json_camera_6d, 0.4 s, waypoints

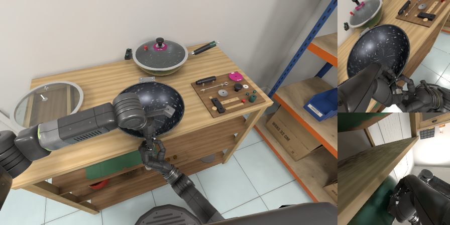R -73 101 646, -12 -99 0, -99 12 -8, 2, tips 19 34 105, 19 57 107, 6 45 75, -9 41 67, -21 40 61. L -63 102 614, 12 84 53, 0 53 -85, 49, tips 15 -17 124, 21 -78 125, 4 -83 125, -12 -75 121, -28 -90 109. Base. Head -10 52. Camera 630, 0 -61 -79
{"right": {"position": [-0.073, 0.101, 0.646], "rotation": [-0.077, 0.012, 0.997, -0.990, 0.121, -0.078], "gripper": 0.002, "thumb": [0.019, 0.034, 0.105], "index": [0.019, 0.057, 0.107], "middle": [0.006, 0.045, 0.075], "ring": [-0.009, 0.041, 0.067], "little": [-0.021, 0.040, 0.061]}, "left": {"position": [-0.063, 0.102, 0.614], "rotation": [0.993, -0.099, -0.064, -0.002, 0.532, -0.847], "gripper": 0.049, "thumb": [0.015, -0.017, 0.124], "index": [0.021, -0.078, 0.125], "middle": [0.004, -0.083, 0.125], "ring": [-0.012, -0.075, 0.121], "little": [-0.028, -0.090, 0.109]}, "base": [0.000, 0.000, 0.000], "head": [-0.174, 0.909]}

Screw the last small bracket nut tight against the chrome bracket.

{"right": {"position": [-0.073, 0.102, 0.645], "rotation": [-0.077, 0.012, 0.997, -0.990, 0.122, -0.078], "gripper": 0.000, "thumb": [0.008, 0.035, 0.105], "index": [0.028, 0.056, 0.107], "middle": [0.006, 0.045, 0.076], "ring": [-0.009, 0.041, 0.067], "little": [-0.021, 0.040, 0.061]}, "left": {"position": [-0.063, 0.103, 0.613], "rotation": [0.993, -0.100, -0.063, -0.001, 0.528, -0.849], "gripper": 0.034, "thumb": [0.016, -0.025, 0.124], "index": [0.021, -0.074, 0.125], "middle": [0.004, -0.079, 0.124], "ring": [-0.013, -0.074, 0.122], "little": [-0.028, -0.090, 0.109]}, "base": [0.000, -0.001, 0.000], "head": [-0.177, 0.907]}
